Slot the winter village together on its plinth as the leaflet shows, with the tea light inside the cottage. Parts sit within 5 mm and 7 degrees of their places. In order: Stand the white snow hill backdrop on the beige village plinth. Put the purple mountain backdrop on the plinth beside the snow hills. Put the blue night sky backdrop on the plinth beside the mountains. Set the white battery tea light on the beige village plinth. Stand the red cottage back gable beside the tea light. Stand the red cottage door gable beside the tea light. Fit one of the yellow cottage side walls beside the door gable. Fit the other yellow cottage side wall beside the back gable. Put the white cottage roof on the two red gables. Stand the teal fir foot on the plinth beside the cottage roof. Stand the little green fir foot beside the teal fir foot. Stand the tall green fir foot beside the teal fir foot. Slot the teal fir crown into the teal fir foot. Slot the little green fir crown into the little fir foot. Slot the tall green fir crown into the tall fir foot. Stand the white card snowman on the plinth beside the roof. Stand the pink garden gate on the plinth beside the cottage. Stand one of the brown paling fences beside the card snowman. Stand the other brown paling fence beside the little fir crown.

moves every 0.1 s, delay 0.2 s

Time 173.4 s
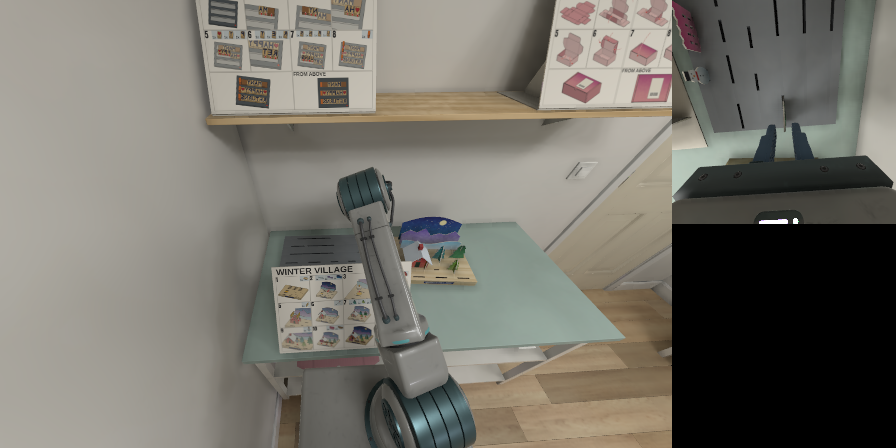C543 R536680414500600500497500600021e516571344 E497543

R500500500
hold
R500499500500500500478
hold
hold
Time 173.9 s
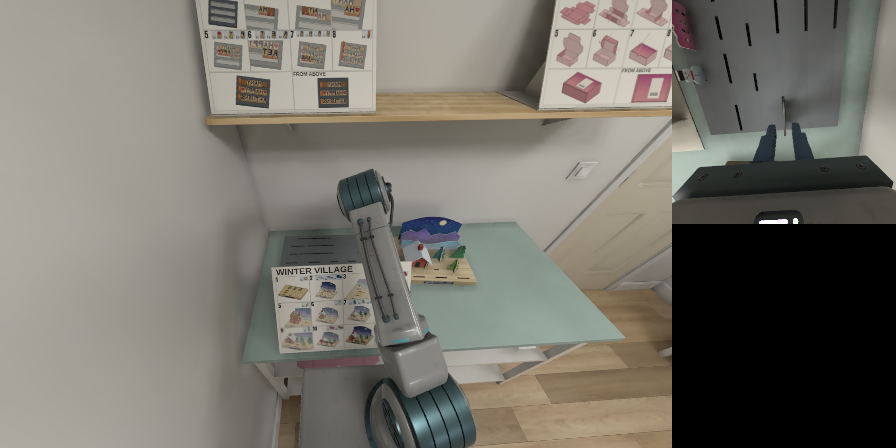C543 R536682414500600500497500600021e516571345 E497543

hold
hold
hold
R500490500
R501477500
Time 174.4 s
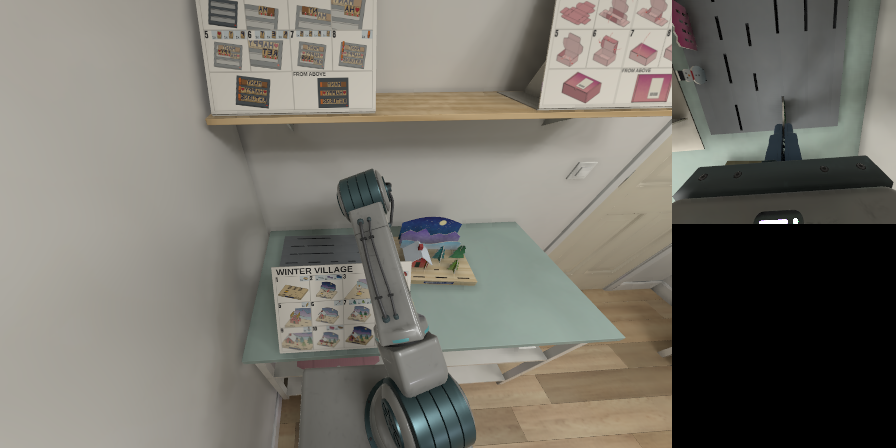C543 R536682414500600500497500600002e516571345 E497543

R507463500
R516458501500497500500
R530463502500489500500
R543472504500480500500
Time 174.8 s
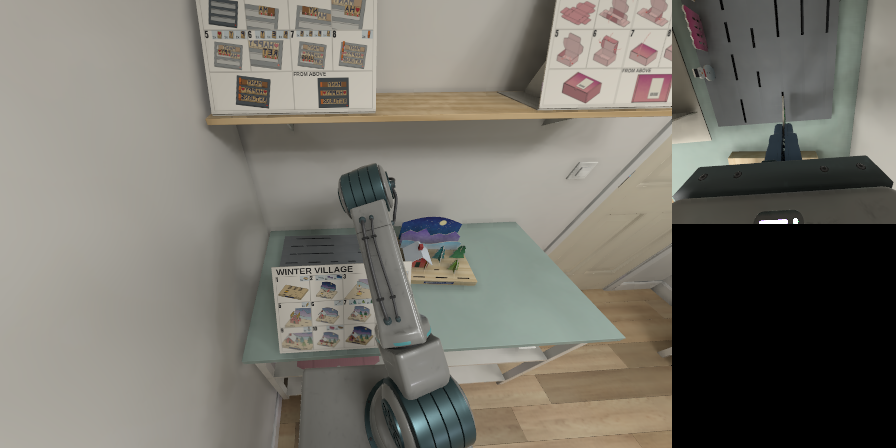C543 R539669414500600501495499600001e518565341 E497543

R550478505500477500500
R552480504500478500500e531497502
R552480504500479500500
R552481503500478500500
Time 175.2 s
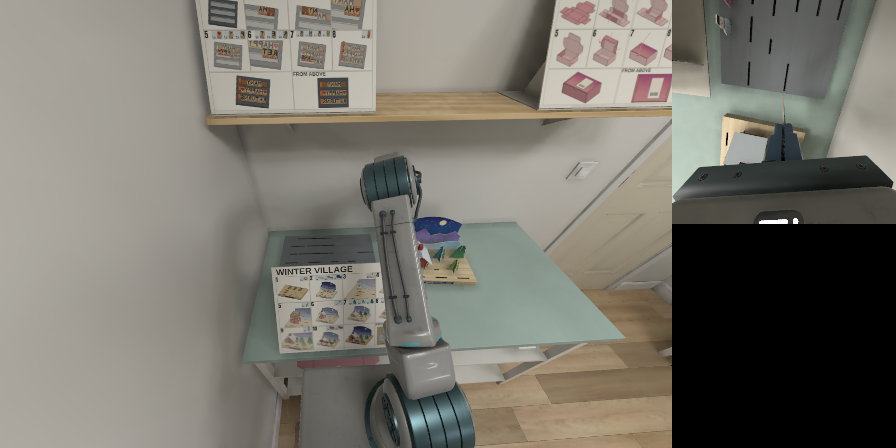C543 R555660415500600501470499595001e527562340 E497543

R553483502500478500500
R554484500500478500500
R554486497500477500500
R555488495500477499500
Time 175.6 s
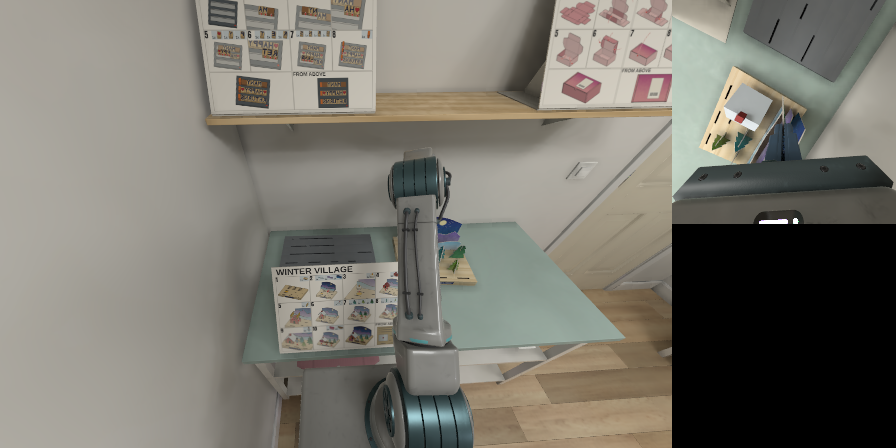C543 R580651416499600500439499579001e544562341 E497543

R555491492500476499500
R554494490500476500500
R554497488500476500500
R554498486500476500500
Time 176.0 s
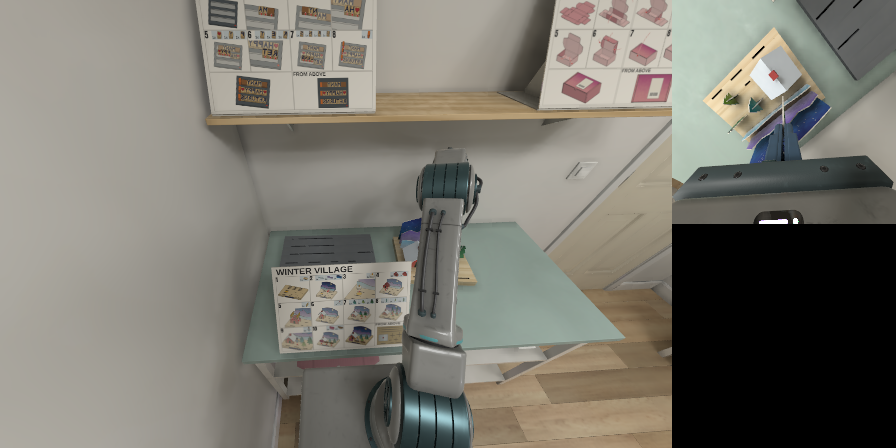C543 R602647413500600500416500554001e559565340 E497543

R554499484500475499500
R552501483500476500500
R547505485500478500500
R539512488500482500500
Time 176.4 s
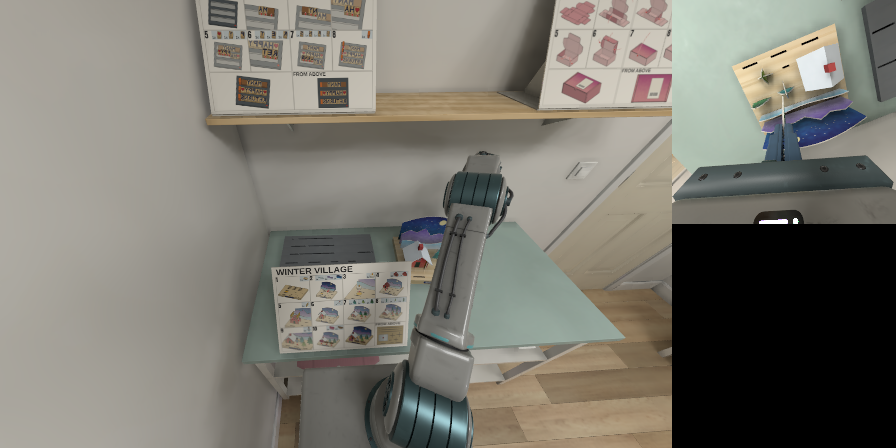C543 R624647406500600500403500523001e573569337 E497543

R523517493500489499500
R509519497
R500513500
hold
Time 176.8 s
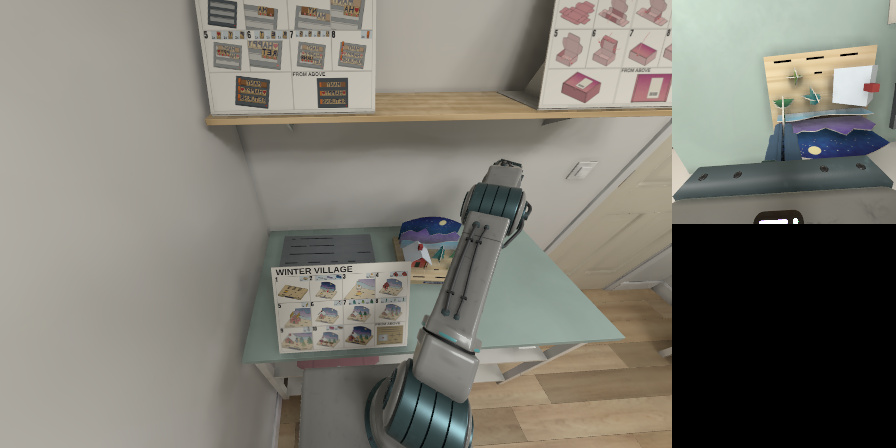C543 R635653403500600500400500505001e580574337 E497543

hold
hold
hold
hold
R501503500
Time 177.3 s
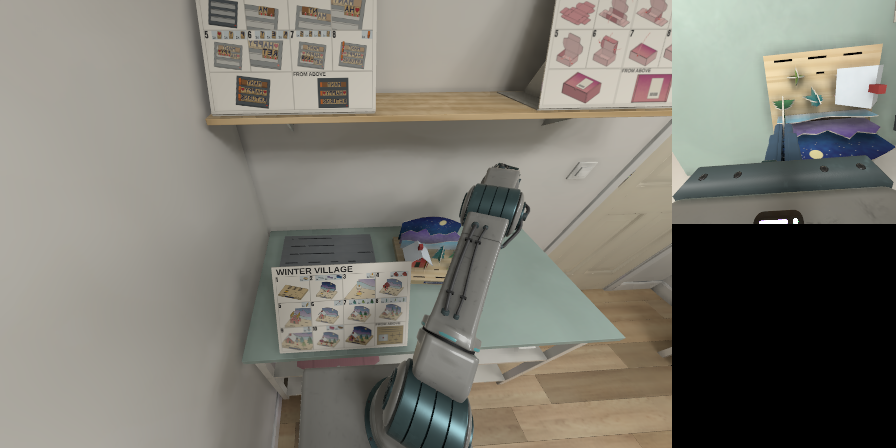C543 R635655403500600500400500506001e580575337 E497543

R502506501
R501507501
R500506501
R499508500
R500511500
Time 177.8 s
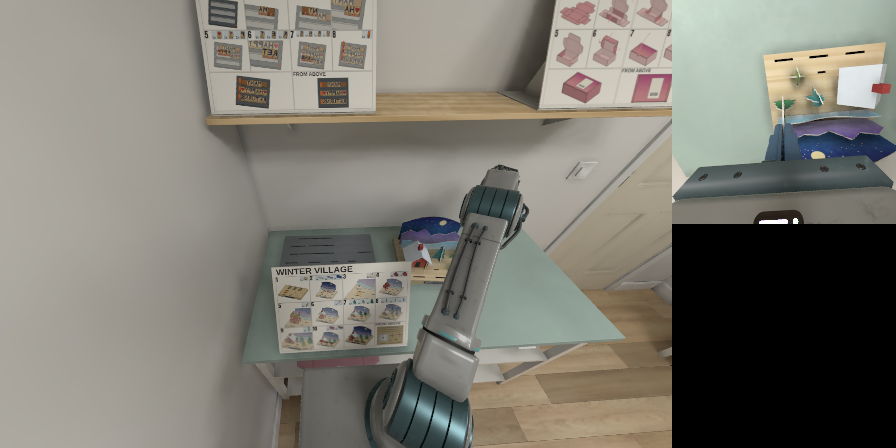C543 R635657403500600500400500506001e580576337 E497543

R500513500
R500512500
R500511500
R500510500
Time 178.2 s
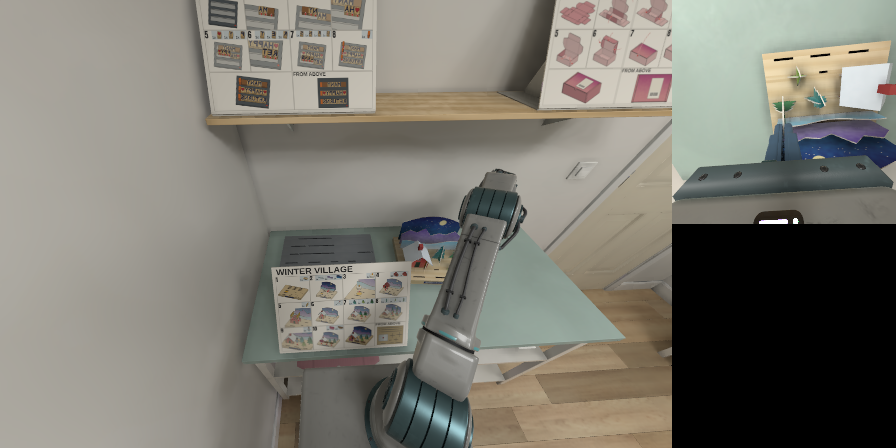C543 R635661403500600500400500506001e581578338 E497543

R500509500
R500508500
R500508500500499500500
R500510499
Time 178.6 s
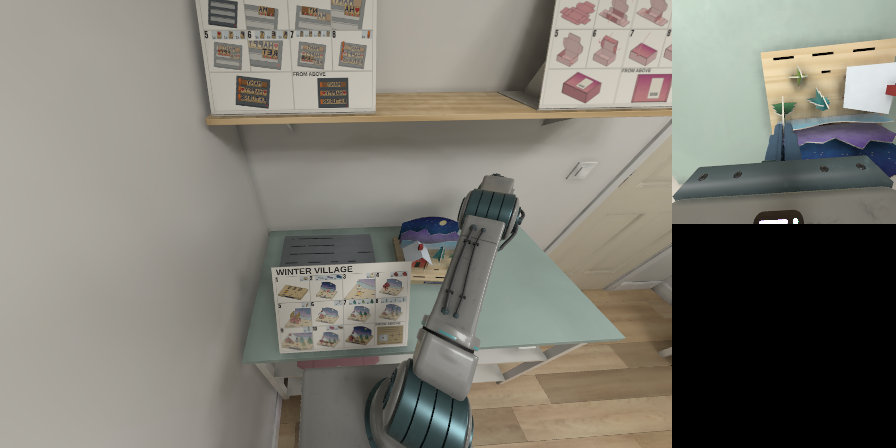C543 R635665403500600500400500506001e581579339 E497543

hold
hold
hold
R500503500
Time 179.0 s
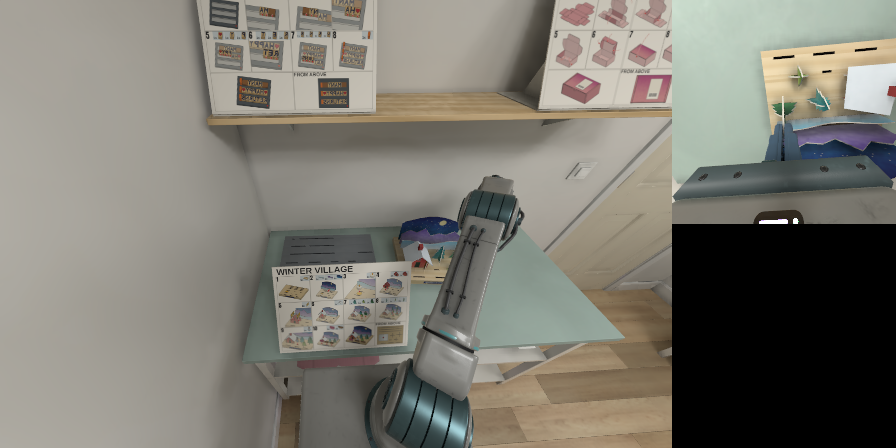C543 R635665404500600500400500505001e582579339 E497543

R500495500
R500486500
R500478499
R500478499
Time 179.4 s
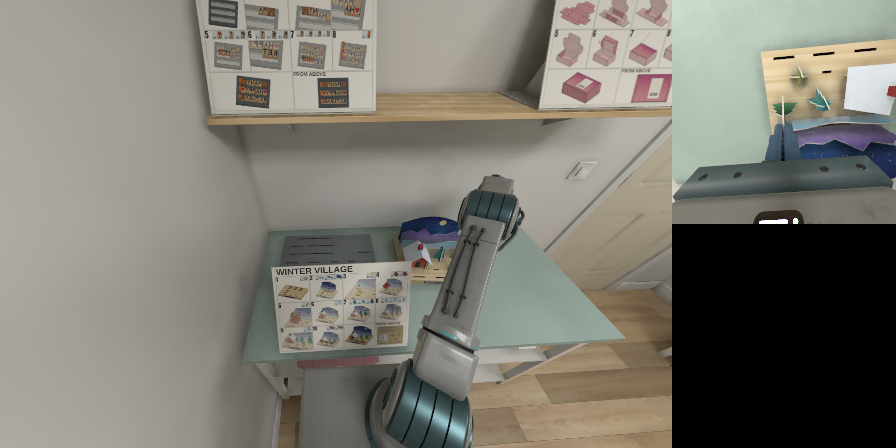C543 R635664403500600500400500505001e581578338 E497543

R500483500
R500490500
hold
hold
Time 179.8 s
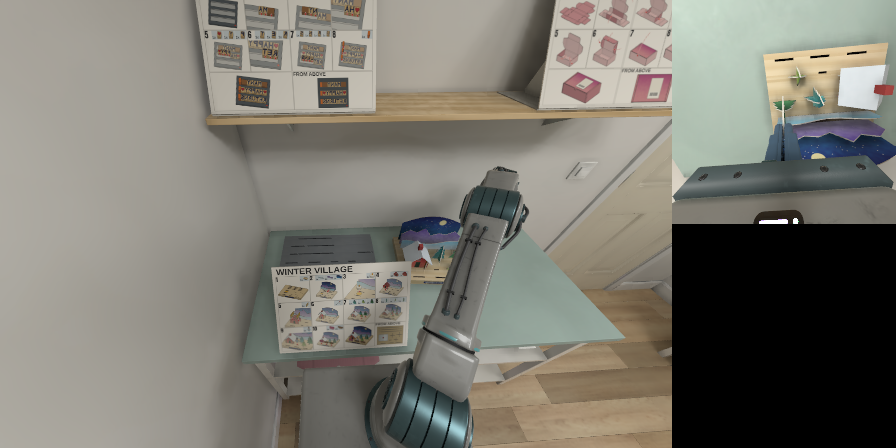C543 R635656403500600500400500505001e581576337 E497543

hold
hold
R499502501
R499505501
R499509500
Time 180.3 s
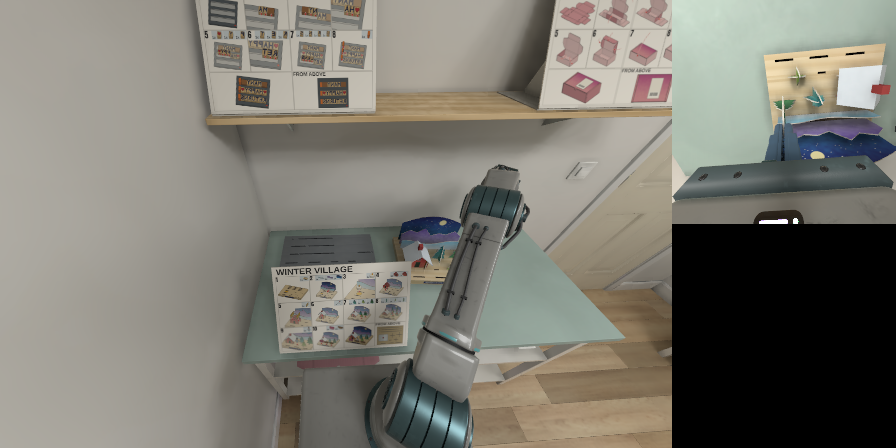C543 R635656403500600500400500505001e581576337 E497543

R500511500
R500512500
R500512500
R500512500
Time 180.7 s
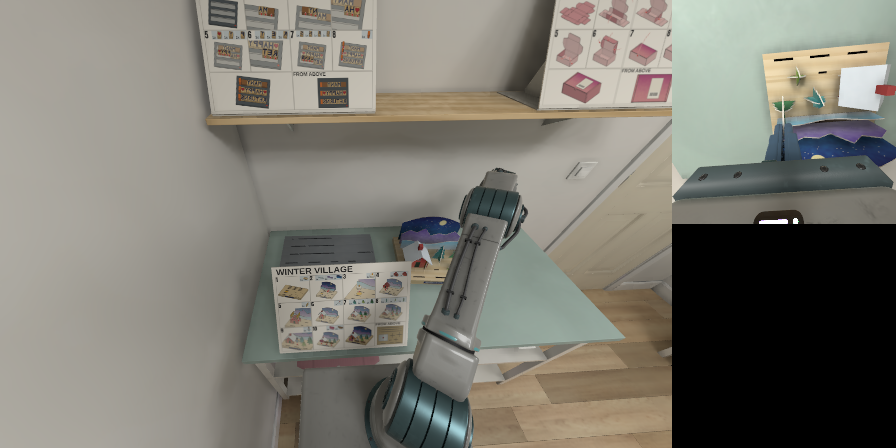C543 R635660403500600500400500505001e581577338 E497543

R500511500
R500510500
R500509500e498504503
R500509500e498505503
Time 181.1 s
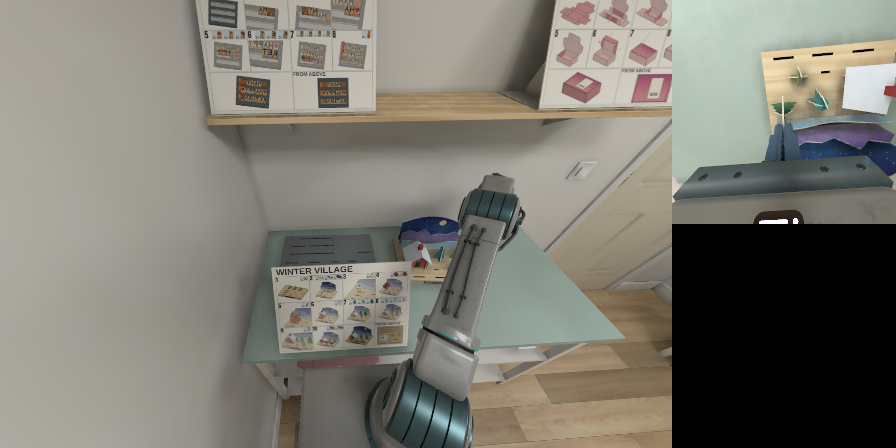C543 R635665403500600500400500505001e581579338 E497543

R500510500e500505503
R500511499e501504501
Re501503501
hold
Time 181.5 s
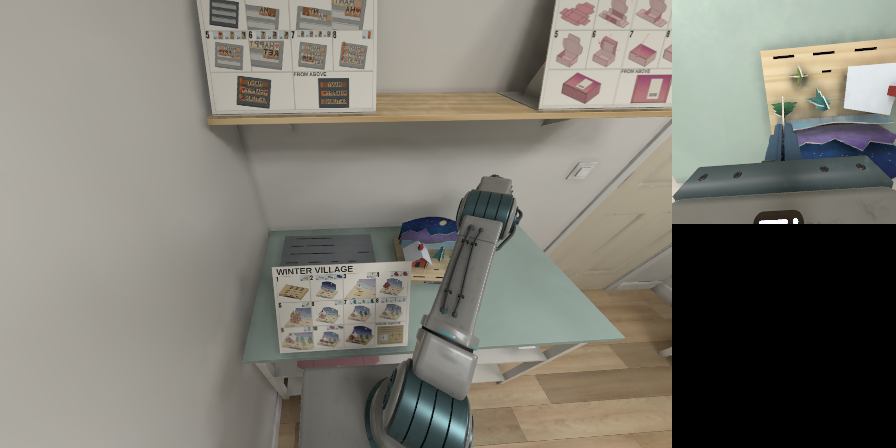C543 R635665404500600500400500505001e581580340 E497543

hold
R500503499
R500495499
R500487500
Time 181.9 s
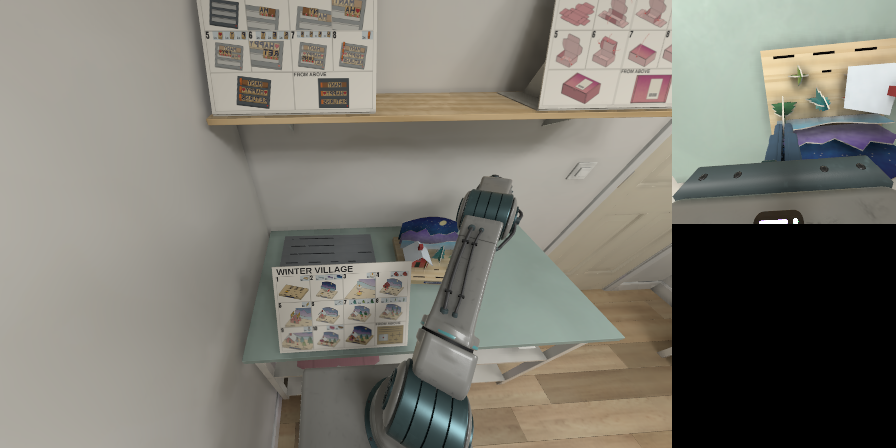C543 R635665404500600500400500505001e581579339 E497543

R500479499
R500478499
R501482500
R501490500
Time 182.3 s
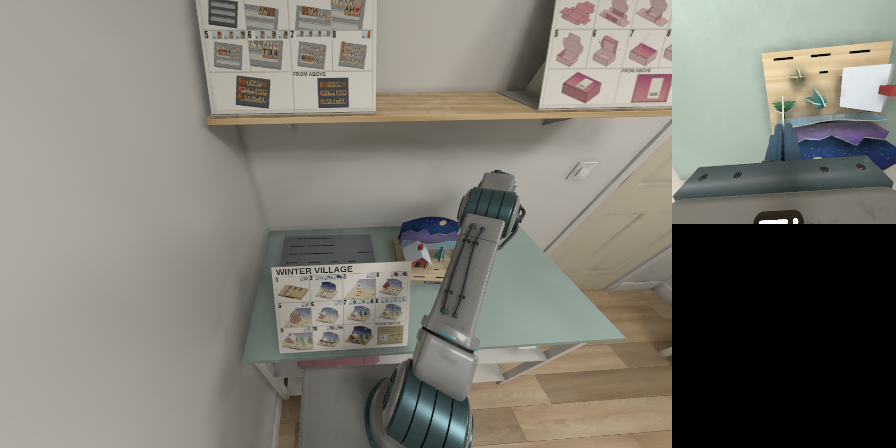C543 R635659403500600500400500505001e580576338 E497543

R500496500
hold
hold
hold
R500499498
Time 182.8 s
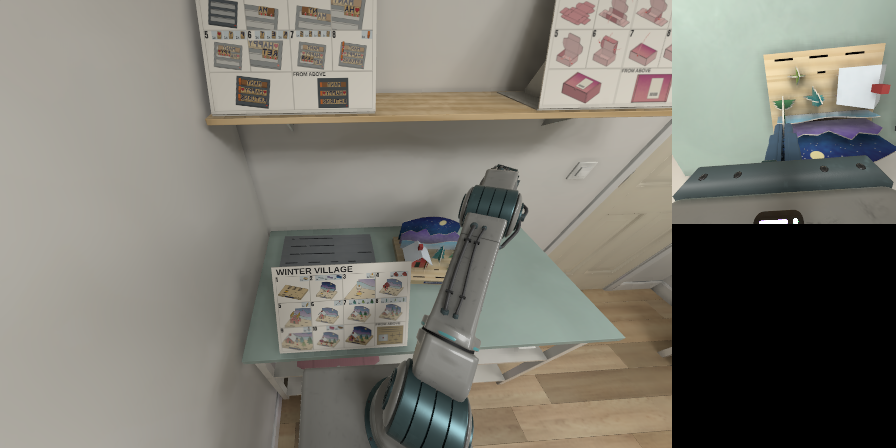C543 R635656403500600500400500505001e580576337 E497543

R500499497
R500502497
R500506499
R500511500
R500513500
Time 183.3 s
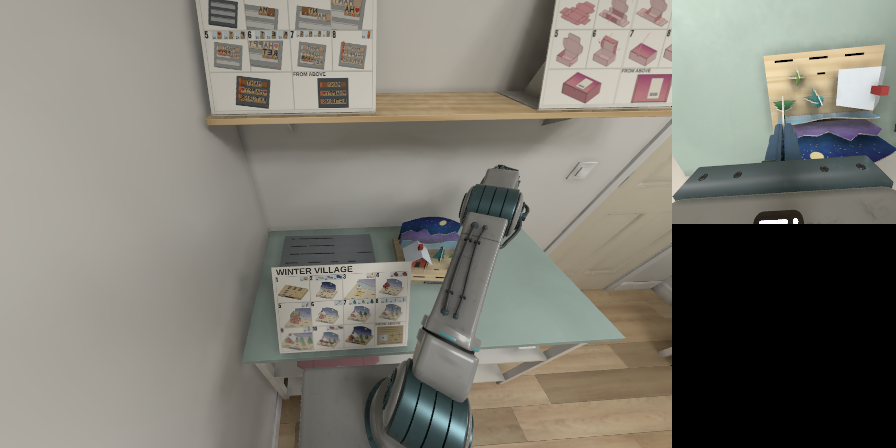C543 R635656402500600500400500505001e580575337 E497543

R500514500
R500513500
R500512500
R500510500
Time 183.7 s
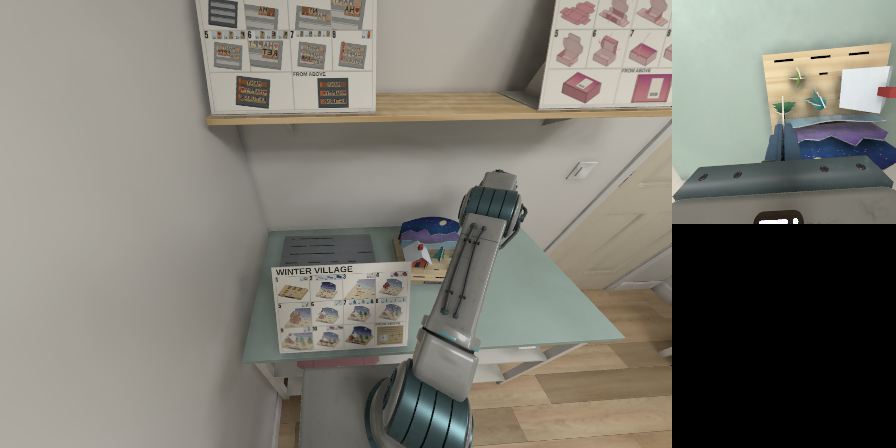C543 R635662402500600500400500505001e581577338 E497543

R500509500
R500508500
R500506500
hold
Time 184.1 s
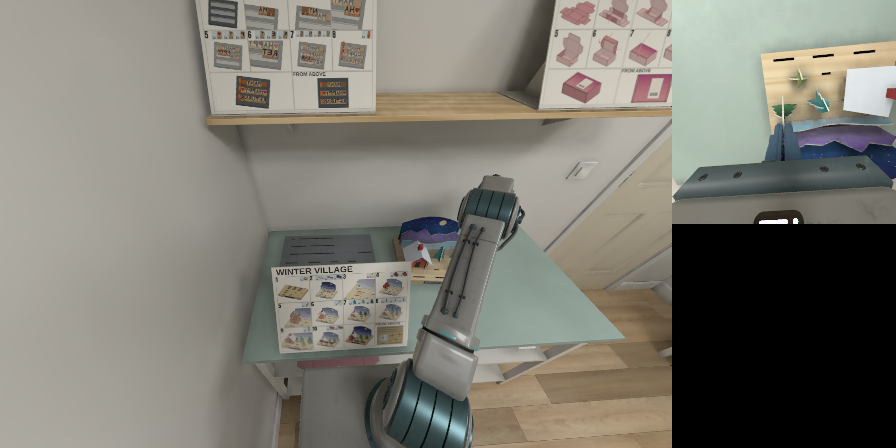C543 R635666402500600500400500505001e581579339 E497543

hold
hold
R500505500
R500511500
R500515500
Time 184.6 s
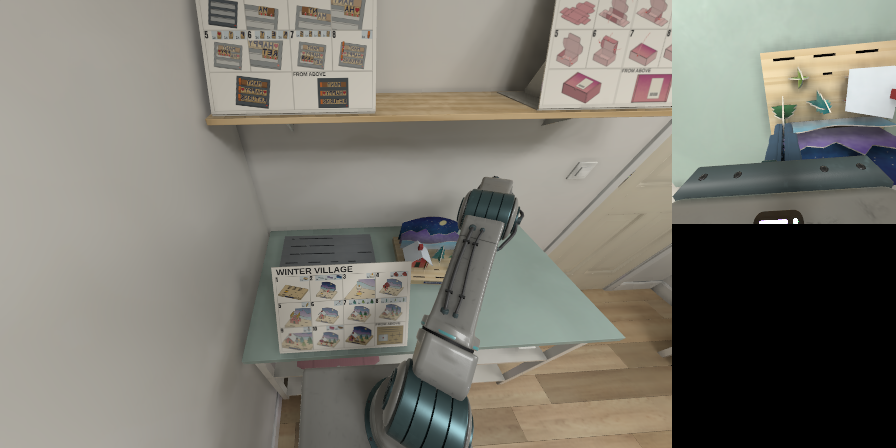C543 R635667402500600500400500505001e581579339 E497543

R500515500
R500513500
R500512500
R499510500
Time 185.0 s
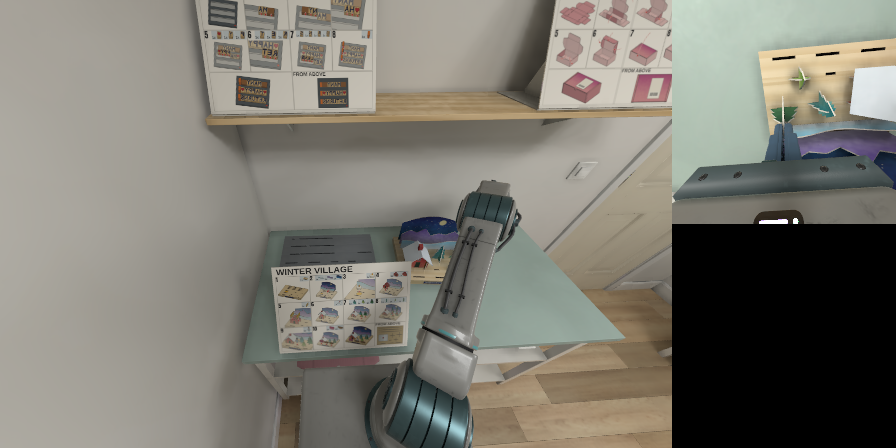C543 R635673402500600500400500505001e582582340 E497543

R499508500
R500504500
hold
hold
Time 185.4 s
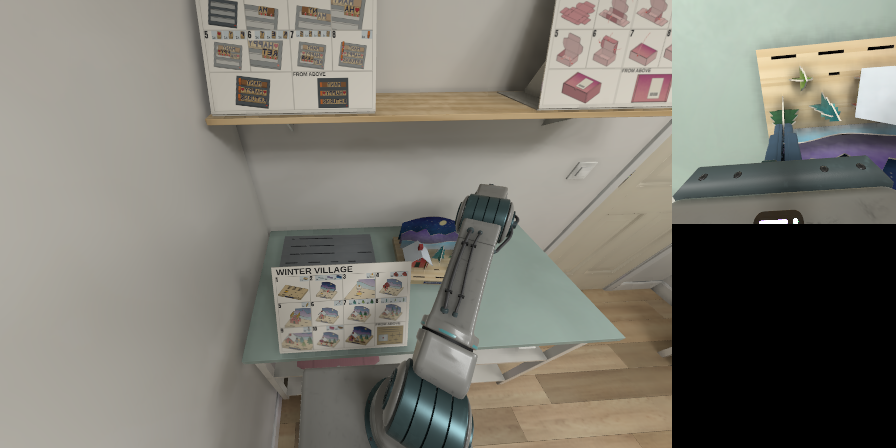C543 R635676402500600500400500505001e582583341 E497543

R500503500500500500520
hold
hold
hold
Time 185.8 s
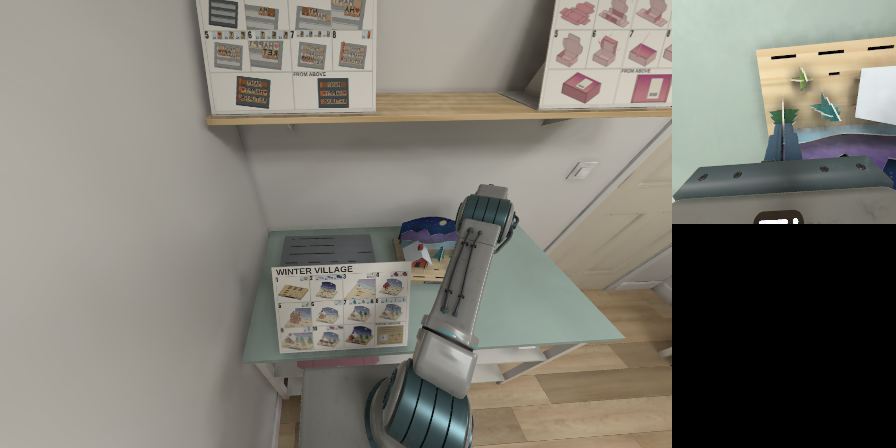C543 R635677402500600499400500505022e582584340 E497543

hold
hold
R500488500
R498476500
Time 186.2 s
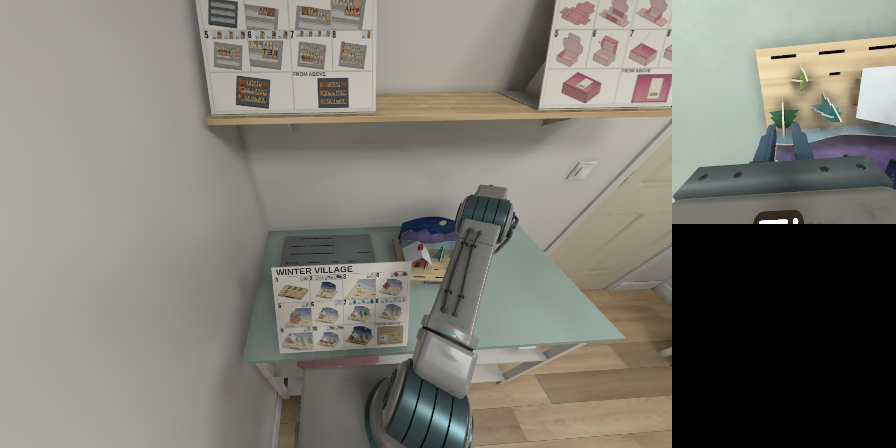C543 R635677402500600499400500505021e582584340 E497543

R490464498501498500500
R478463494500494500500
R462472491500486500500
R450487489499478500500
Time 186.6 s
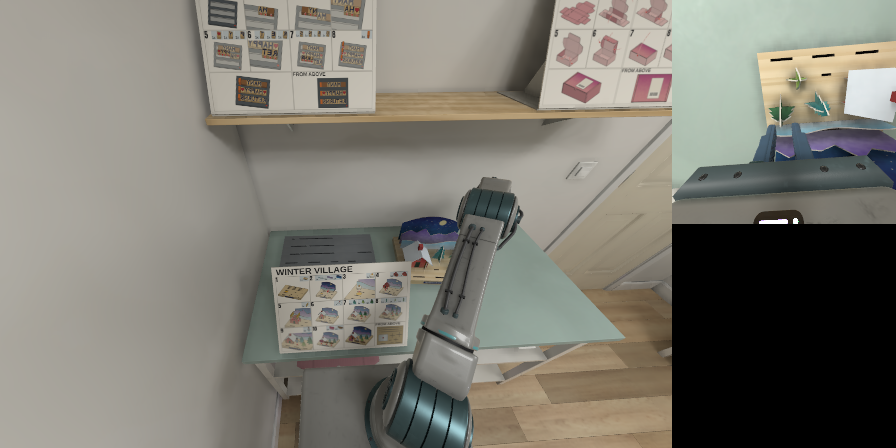C543 R631665401500600500400500501021e578574337 E497543

R444497488499475500500e470466489
R443498488500476500500e470469489
R442499487500477501500
R443499487500477501500
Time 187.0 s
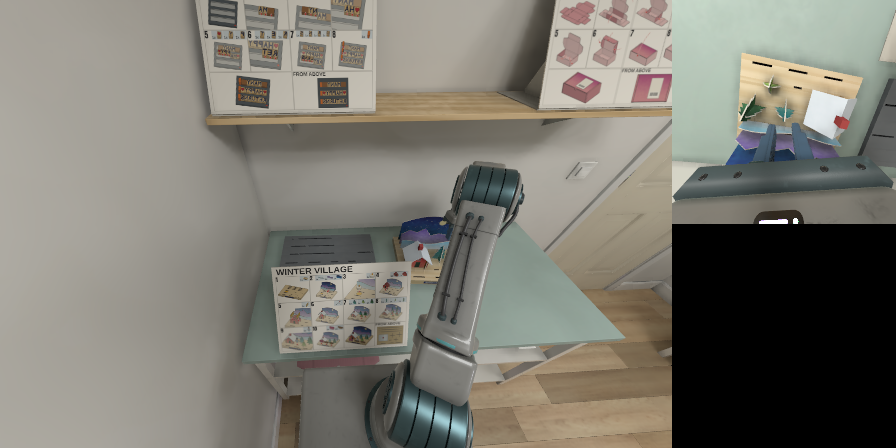C543 R609661397500600500405500470021e567559333 E497543

R443502487499477500500
R443504487499478500500
R442506487500478500500
R444507487500478500500
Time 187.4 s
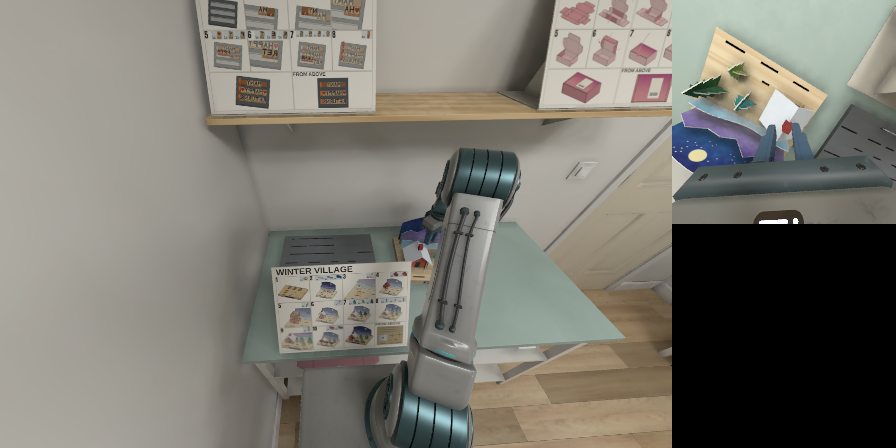C543 R586662392500600500419500441021e557550328 E497543

R444508487500477500500
R444510488500477501500
R444513488500478501500
R445515488500478500500
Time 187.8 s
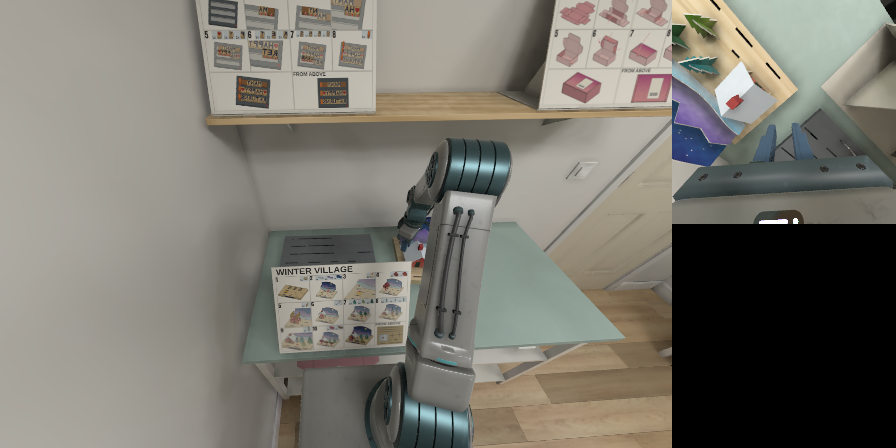C543 R562665387500600500443500418021e549545324 E497543

R445516488500478500500
R444516487500478500500
R445516487499478500500
R446517488500479500500
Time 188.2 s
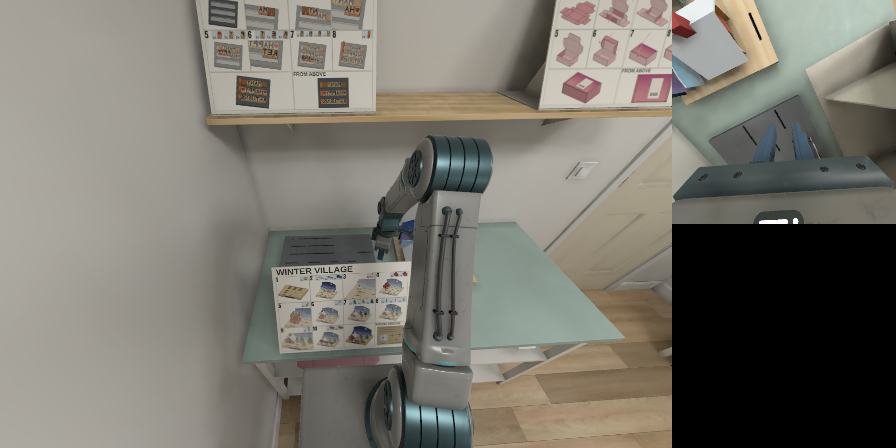C543 R539672382500600500471500404021e541545325 E497543

R451521489500481501500
R459524490500483501500
R475525494500490500500
R490522498500496500500
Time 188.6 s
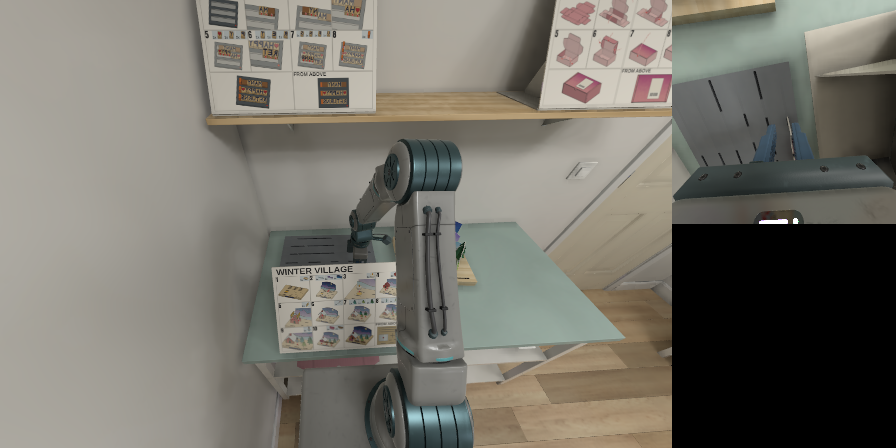C543 R519680378500600500499500400021e533549329 E497543

R499514500
hold
hold
hold
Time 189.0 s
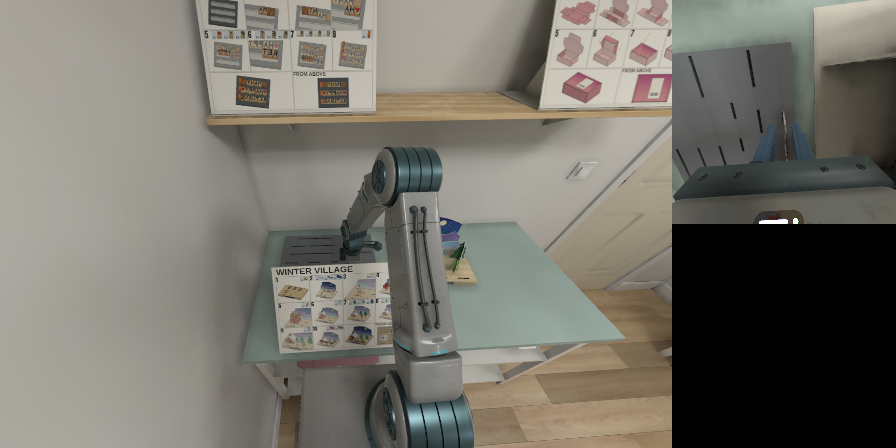C543 R517686377500600500502500400021e531552333 E497543

hold
R498509501
R496517501
R496520501
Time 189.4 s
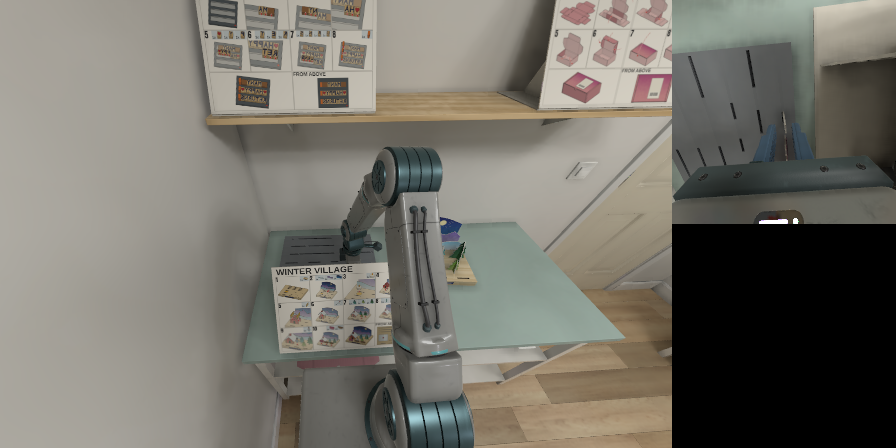C543 R516687378500600500502500400021e530553334 E497543

R498515500
R500508500
hold
hold
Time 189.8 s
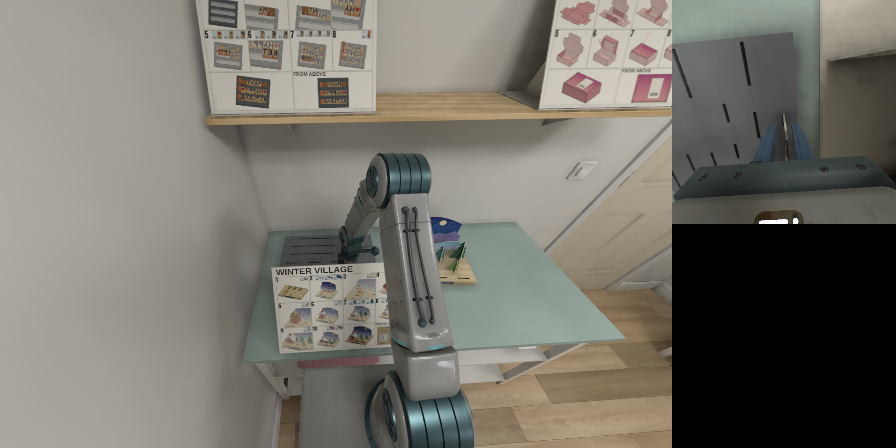C543 R515694378500600500502500400021e529557337 E497543

hold
R501500500500500500478
hold
R500500500
hold
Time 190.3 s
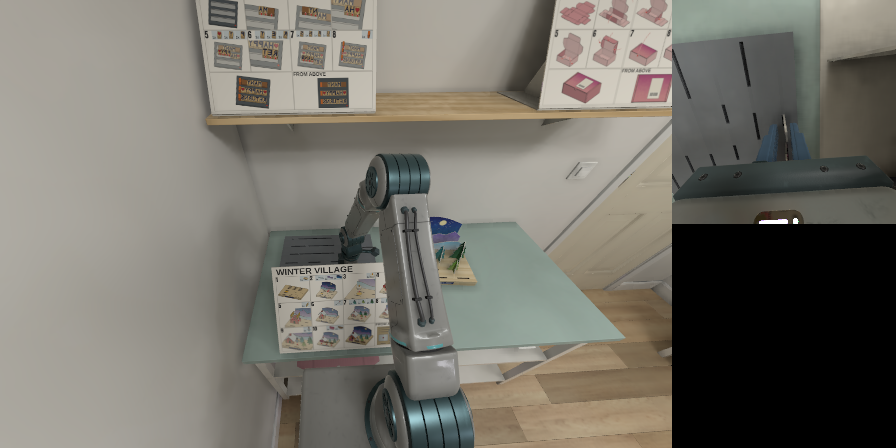C543 R516694378500600500502500400002e529558337 E497543

hold
hold
R500489500
R503478500
R514468501e511479482
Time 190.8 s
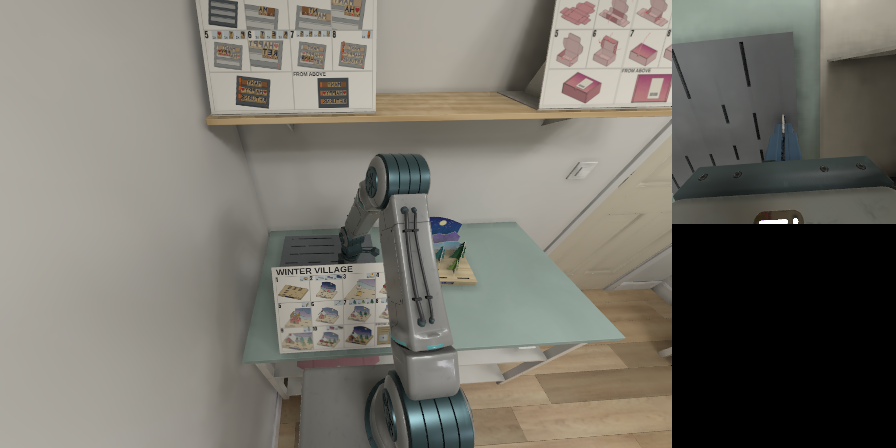C543 R516692378500600499502499400002e529557336 E497543

R528465503500501500500
R540468505
R548473505499501500500
R551476506499501500500
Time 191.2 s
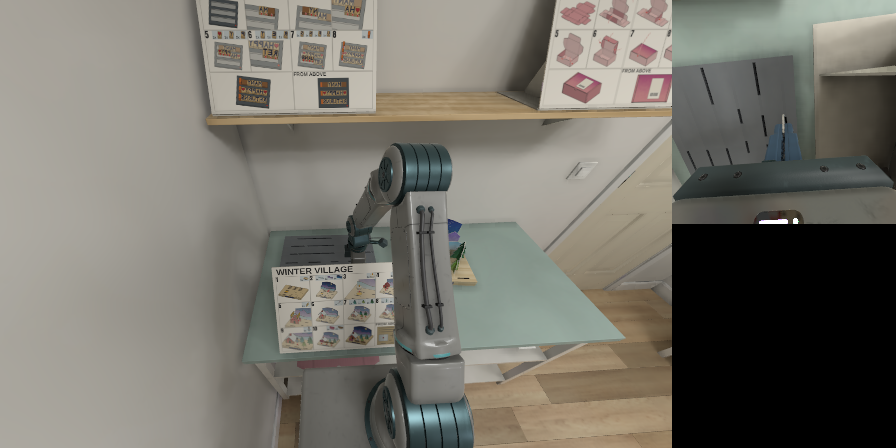C543 R525679379500600500501500400002e536548329 E497543

R552477506500501500500
R552479506500501500500
R553480506500501500500
R554483506500502499500
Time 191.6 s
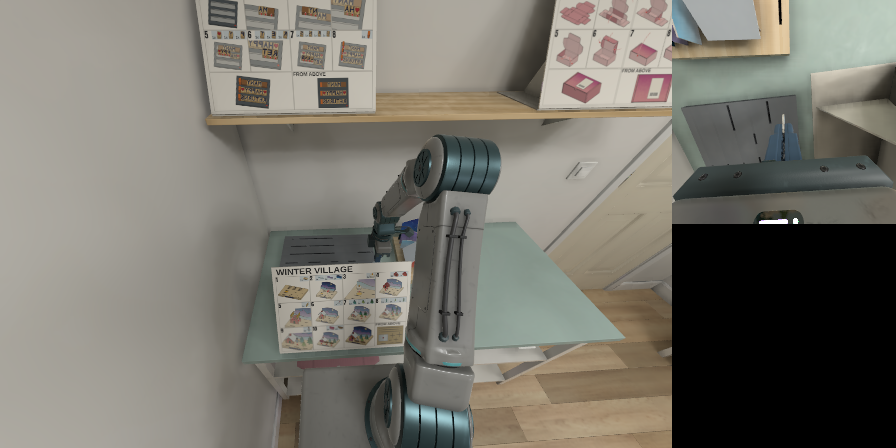C543 R546670381499600500500500400002e548544323 E497543

R554485506
R554488506500501500500
R555491507500501500500
R557494507
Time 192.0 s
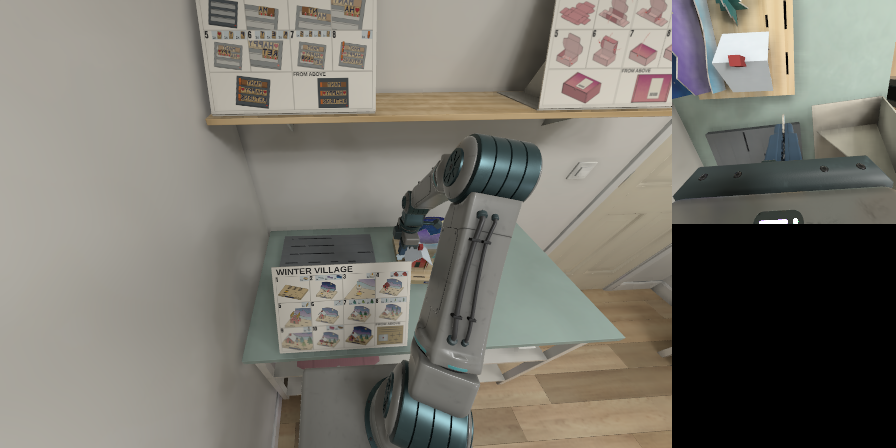C543 R569663383500600500498500400002e559544320 E497543

R556496507500501499500
R556499506500502499500
R554505506
R548518506501501500500
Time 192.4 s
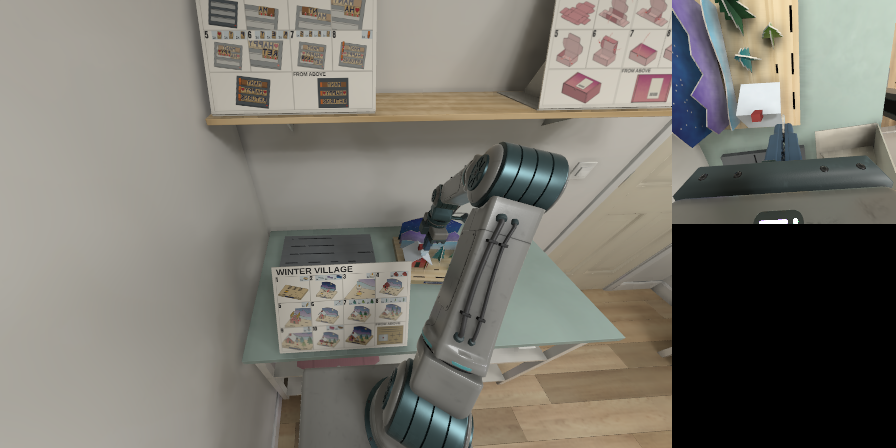C543 R592661386500600499496499400002e569548320 E497543

R538532505501501500500
R523544503
R510548502
R502541501e505522516
